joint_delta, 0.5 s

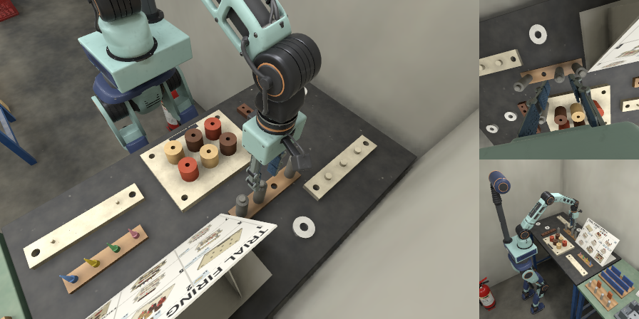R joints 8 39 10 83 -7 58 5, 601 -16 146, 1 0 -100, -3 -100 0, 48. Torso joints 405. Base. Camera 751 -252 628, -38 39 -84, 69 73 3

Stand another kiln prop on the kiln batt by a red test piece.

R497534494518495448503500 B500500500
